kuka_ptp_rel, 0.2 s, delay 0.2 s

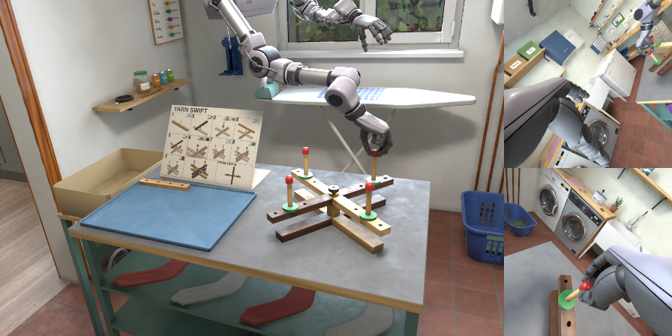R joints 32 -1 56 21 -55 -35, 640 -203 197, 1 3 -100, 87 48 2, 14, tips 15 33 124, 22 62 125, 5 62 125, -12 43 56, -28 40 51. L joints -32 61 139 13 -36 27, 419 317 436, 42 2 -91, -80 47 -36, 96, tips 15 12 123, 26 -105 124, 5 -106 125, -16 -106 122, -40 -102 103. Torso joints 730. Base. Camera 1069 -1347 691, -57 71 -41, 80 60 -7

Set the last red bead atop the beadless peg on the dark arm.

R: PTP_REL {A1 -0.05, A2 -0.03, A3 0.08, A4 -0.04, A5 -0.02, A6 0.03}
R: GRIP(0.3)
